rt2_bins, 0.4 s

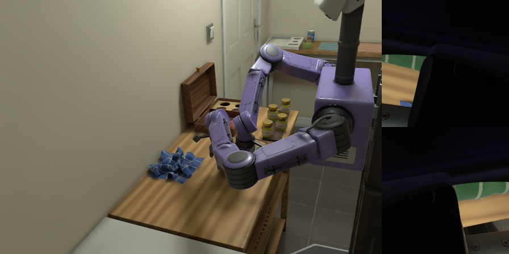R 361 108 837, 1 -7 -100, -6 -100 7, 2. L 460 100 837, -2 -10 -100, 6 99 -10, 2. Base. Camera 77 1286 1642, 35 -82 -45, -93 -36 -7

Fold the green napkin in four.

0 128 128 130 128 128 128 246 128 128 129 128 128 128 255 128 128 128
